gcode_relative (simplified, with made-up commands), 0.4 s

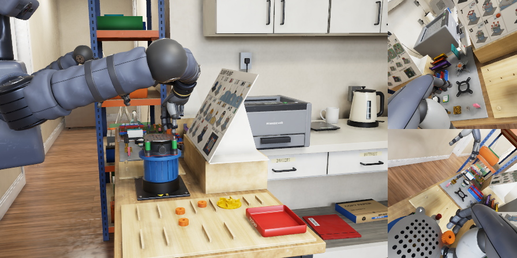R 529 -58 194, 0 3 -100, 12 99 3, 31, tips 15 23 125, 24 70 126, 7 69 125, -10 40 66, -22 40 59. L 471 304 240, 0 0 -100, -100 0 0, 96, tips 15 12 123, 21 -106 124, 4 -106 125, -13 -107 122, -28 -104 102. Base. Camera -62 -1149 446, 52 83 -20, 85 -53 -1

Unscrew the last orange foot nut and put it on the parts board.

T1 G91 G1 X-1.0 Y0.8 Z0.4 A0.1 B0.1 C-29.6 S31.0
T1 M100 (little) 1.1 -1.2 1.6
